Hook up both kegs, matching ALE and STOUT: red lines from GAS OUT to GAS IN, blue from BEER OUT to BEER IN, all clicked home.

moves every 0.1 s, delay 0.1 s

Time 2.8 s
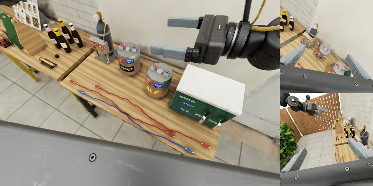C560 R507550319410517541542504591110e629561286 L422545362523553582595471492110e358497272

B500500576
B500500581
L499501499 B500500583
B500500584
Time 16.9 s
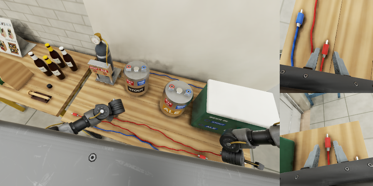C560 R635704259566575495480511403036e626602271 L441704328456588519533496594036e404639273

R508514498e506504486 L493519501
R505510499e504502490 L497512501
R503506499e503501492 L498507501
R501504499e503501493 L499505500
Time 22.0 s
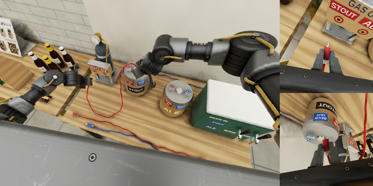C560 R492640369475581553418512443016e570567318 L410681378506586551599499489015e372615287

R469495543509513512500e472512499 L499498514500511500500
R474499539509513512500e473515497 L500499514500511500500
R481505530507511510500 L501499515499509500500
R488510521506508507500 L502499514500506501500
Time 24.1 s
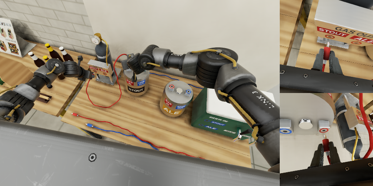C560 R478645389473565571406500465016e553578316 L413680390516586548595500469015e377611299

R499510499 L503501508
R500511500 L503501509
R501512500 L504500510
R501514499e497503499 L504500511
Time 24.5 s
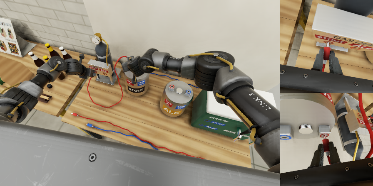C560 R478649390474565571406500465016e552581315 L414680394516586548595499469015e381611303

R500519500 L505501515
R500521500498499500500 L505501517
R500521500497499500500 L506501516
R500520500 L505501514
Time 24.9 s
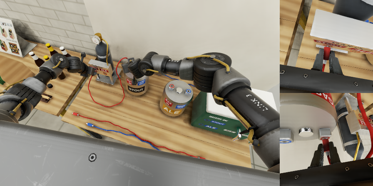C559 R478651391473563573406500465016e551582317 L415679398515587546595500469015e384610309

R500514500 L503501507
R500507500 L502501502
R500501500 L501501500
R501499499 L500501498
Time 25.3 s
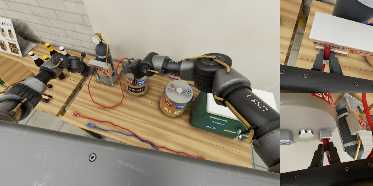C560 R479652390473564572406500465016e552582315 L415679397516587547595500469015e383610306

R501498499
R501498499 L500500498
hold
hold
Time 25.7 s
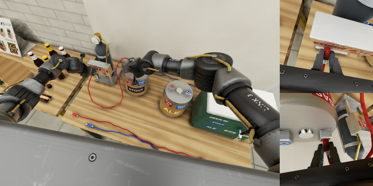C560 R478651389473566570407499464016e552582314 L415679396516586548595500469015e382610304

R501498499500500500521 L500500498500500500521
hold
hold
hold
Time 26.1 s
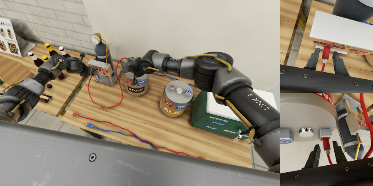C560 R478651389473566570407499464037e552581315 L415679396516586548595500469036e382610305

R502500496 L499498497
R506494488 L497490492
R513490476499498498500e527490504 L495483486501496500500
R521490463496494496500e534485505 L493481481502491500500
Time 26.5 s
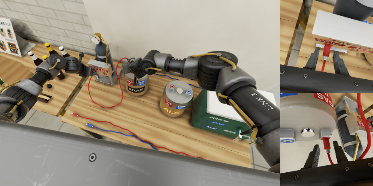C560 R480649386473566570407499464037e555581315 L414676394516586548595500469036e380610303

R528494454493491493500 L493486478502488500500
R532500452491489492500 L492491479502486500500
R533507453491489491500 L492496481502485500500e492507479
R534511454491490491500 L491499481502485500500
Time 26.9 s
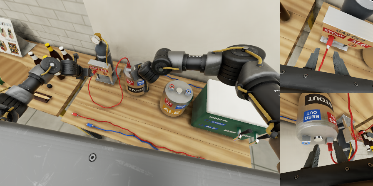C560 R491647368471575560412504452037e570576317 L410670386507585553599500487036e373610296

R534513454491490491500e527491497 L492501479502485500500
R535514454492491491500e525492497 L491503477502485500500
R535516454492491491500e524494496 L492505476502485500500
R536518454492492491500e523497495 L491507476502485500500
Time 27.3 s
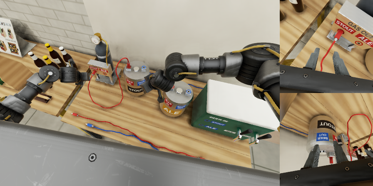C560 R504651349473584548420508440037e582573315 L407671377495583555600500508036e370613287

R536518456492492492500 L492508476502485500500
R537519456493492492500 L491510475501485500500
R536519457493493492500 L492510475501485500500
R536520457493493491500 L492511475501485500500
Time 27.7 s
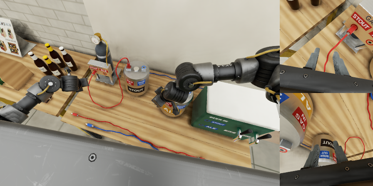C560 R519658331478591536429511431037e592573312 L403674367484582555596499529036e369616279

R536521457493493491500e514503493 L492513474501485500500
R536521457493493491500e514504493 L491514474501485500500
R536521459493493491500e514506492 L492514474501485500500
R536521458493493491500e513509491 L492514474501485500500
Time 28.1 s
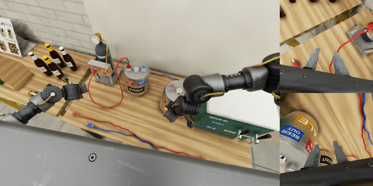C560 R534666313487596526437512423037e599575308 L400678356472581551587498549036e368618272

R537521459493494491500e512509491 L492513475500485499500
R537522459493494491500e510510491 L492514475500485499500
R537522459493493490500 L493515476500485500500
R536522459492493490500 L493515477500485500500
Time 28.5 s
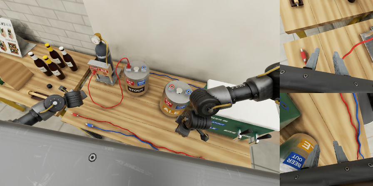C560 R549675297497599516446512417037e604580304 L396684346463582545574497567036e367619267

R537523460492494489500 L493514478499485500500
R537524461492494489500 L493515478499485500500
R537524461491493488500 L493514481499485500500
R536524462490493487500 L494514483499485500500
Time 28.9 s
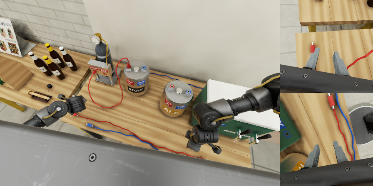C560 R564684280511599505456509411037e607587300 L393689337455582535558498581036e368621264

R535524464490493486500e486520498 L494514485499485500500
R531523469490493486500 L494513487499485500500
R525522475490493487500 L493514489499486500500
R519521482492495489500 L494515493499490501500
